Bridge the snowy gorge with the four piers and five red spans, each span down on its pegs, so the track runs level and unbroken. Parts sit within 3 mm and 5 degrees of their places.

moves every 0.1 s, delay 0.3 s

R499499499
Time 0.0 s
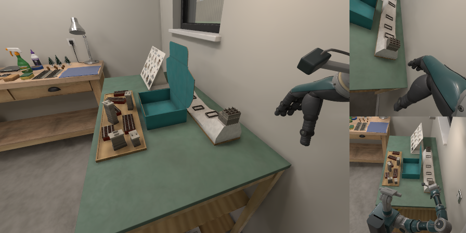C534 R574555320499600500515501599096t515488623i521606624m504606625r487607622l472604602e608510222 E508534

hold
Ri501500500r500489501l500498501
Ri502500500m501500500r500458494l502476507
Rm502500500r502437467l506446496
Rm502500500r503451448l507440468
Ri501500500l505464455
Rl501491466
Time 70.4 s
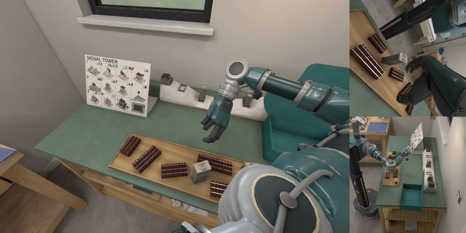C546 R530605329460591505487500401068t515505625i524588625m506588625r490540566l479539559e605555294 E458546

R491502466499482500500
R491506470500484500500
R494511479500489500500
R497514487500494500500
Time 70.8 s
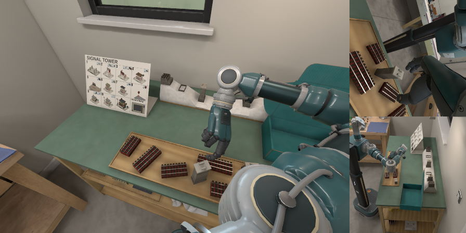C546 R527604313460591494515500401068t515505625i524588625m506588625r490540566l479539559e605555294 E458546

R498509494
Re500516500
hold
hold
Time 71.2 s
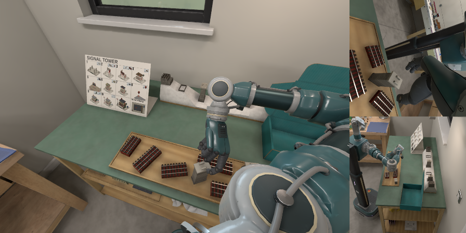C546 R525609305461591488530500404068t515505625i524588625m506588625r490540566l479539559e604554297 E458546

Re500507500
Re499508499
hold
R500500499
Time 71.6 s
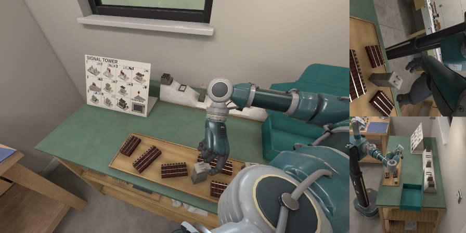C546 R525609305461591488529500404068t515505625i524588625m506588625r490540566l479539559e603556297 E458546

R499501498t500502500i500496500m500497500
R496505494t500503500i500495500m500495500
R494511491t500503500i500495500m500495500
R494518491t500503500i500495500m500495500
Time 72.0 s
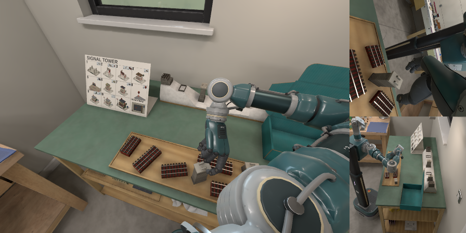C546 R525609305461591488529500404068t515505625i524588625m506588625r490540566l479539559e604558297 E458546

R495523493t500503500i500495500m500495500
R497526496t500503500i500495500m500495500
R499525499t499503500i500495500m500495500
R500520500t499503500i500495500m500495500
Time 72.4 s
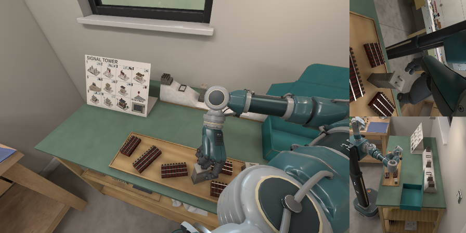C546 R523615302461591488529500404058t516509625i523581625m506582625r490540566l479539559e603558298 E458546

R500514499500500500500t500504500i500495500m500495500
Rt500504500i500495500m500495500
R499501499t500504500i500495500m500495500
Rt500505500i500495500m500495500
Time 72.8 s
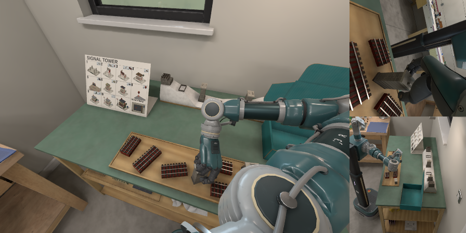C546 R523625302461591488530500404048t515512625i523575625m506575625r490540566l479539559e602557300 E458546

Rt500506500i500495500m500495500
Rt500506500i500495500m500495500
Rt500506500i500495500m500495500
Rt500506500i500495500m500495500
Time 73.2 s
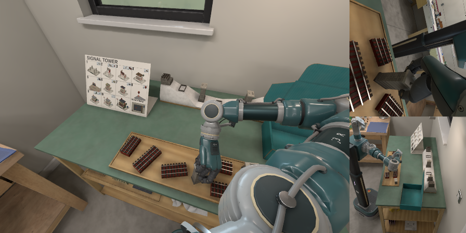C546 R523626302461591488530500404036t515518625i523568625m506569625r490540566l479539559e601557301 E458546

Rt500507500i500495500m500495500
Rt500503500i500499500m500499500
Rt501510497i499497498m500497498r500500499
Rt501518495i499493498m500493497r500500497l500500498
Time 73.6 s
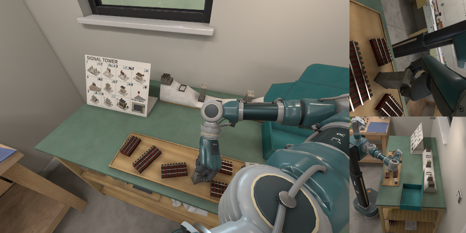C546 R523626302461591488530500404024t515524625i524563626m506563626r490540566l479539559e601557301 E458546

Rt502522493i499490497m500490496
Rr500500497l501500497
Rt501521494i498488496m499489495r500500497
Rr500500497l501501498
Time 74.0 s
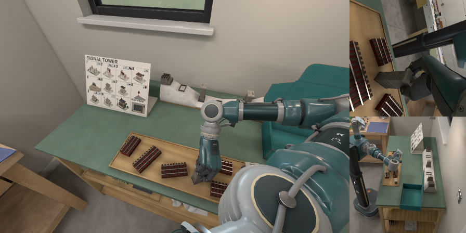C546 R523626302461591488530500404022t515526624i524563626m506563625r490540564l479539558e601557301 E458546

Rr500500497l500500498
hold
Rt502521494r500501497l500500498
R499500500
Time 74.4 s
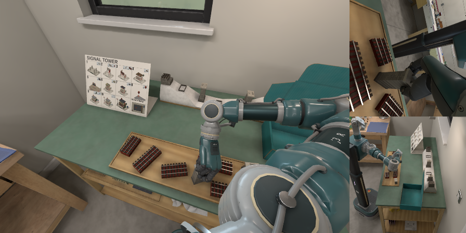C546 R523626302461591488530500404021t515526624i524562625m506562625r490540561l479540555e601557301 E458546

hold
Rr499501498l500501499
R500500499
hold
Rr500501499l500501499
R500493499
R500482499
